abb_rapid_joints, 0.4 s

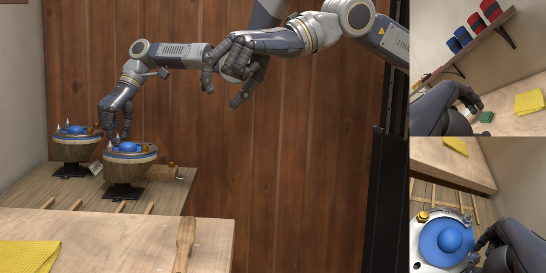R joints 41 28 16 61 29 -82 -84, 443 -476 145, 0 -1 -100, 90 43 0, 12, tips 15 27 124, 15 66 126, 7 43 74, -10 41 66, -21 39 59. L joints -13 -13 11 130 5 -49 -1, 453 169 361, 50 -7 -87, -86 7 -50, 36, tips 15 -21 125, 24 -72 125, 6 -72 125, -10 -40 66, -21 -39 59. Torso joints 819. Base. Camera 847 976 501, -40 -89 -23, -91 41 2
T_ROB_R: MoveAbsJ [41.0,27.9,16.5,60.9,28.9,-82.3,-84.2], vmax, fine, tool0;
T_ROB_R: g_MoveTo 12.4;
T_ROB_R: Set_thumb [15.3,27.4,124.0];
T_ROB_R: Set_index [15.4,66.3,125.7];
T_ROB_R: Set_middle [6.6,43.2,73.8];
T_ROB_R: Set_ring [-9.8,40.6,65.9];
T_ROB_R: Set_little [-21.1,38.7,59.3];
T_ROB_L: MoveAbsJ [-13.1,-13.4,10.5,129.6,5.4,-49.2,-0.6], vmax, fine, tool0;
T_ROB_L: g_MoveTo 35.9;
T_ROB_L: Set_thumb [15.2,-21.2,124.7];
T_ROB_L: Set_index [23.5,-72.3,125.3];
T_ROB_L: Set_middle [5.9,-72.0,125.1];
T_ROB_L: Set_ring [-9.7,-40.3,66.2];
T_ROB_L: Set_little [-21.5,-38.9,59.5];
Set_torso [818.9];
Set_base [0.0,0.0,0.0];

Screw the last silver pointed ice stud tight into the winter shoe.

T_ROB_R: MoveAbsJ [46.6,48.1,5.5,28.7,27.3,-96.2,-122.7], vmax, fine, tool0;
T_ROB_R: g_MoveTo 12.5;
T_ROB_R: Set_thumb [15.0,27.7,124.0];
T_ROB_R: Set_index [15.4,66.0,125.7];
T_ROB_R: Set_middle [6.5,43.3,74.1];
T_ROB_R: Set_ring [-9.9,40.7,65.8];
T_ROB_R: Set_little [-20.8,38.8,59.5];
T_ROB_L: MoveAbsJ [-13.1,-13.5,10.5,129.6,5.3,-49.2,-0.6], vmax, fine, tool0;
T_ROB_L: g_MoveTo 35.6;
T_ROB_L: Set_thumb [15.3,-21.2,124.8];
T_ROB_L: Set_index [23.6,-72.2,125.3];
T_ROB_L: Set_middle [5.9,-71.9,125.2];
T_ROB_L: Set_ring [-9.8,-40.5,65.5];
T_ROB_L: Set_little [-21.3,-38.8,59.5];
Set_base [-0.1,-0.2,0.0];
